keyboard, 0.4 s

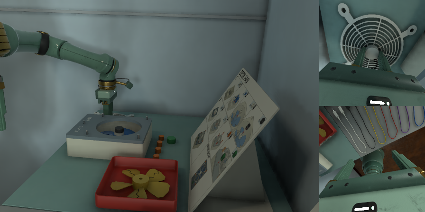R -294 191 401, 0 100 0, -37 0 -93, 110. L -192 406 1070, 0 100 0, -11 0 -99, 36. Base. Camera 1205, 1 31 95, 100 -3 0

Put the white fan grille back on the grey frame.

L> d1 r44 s5 x10
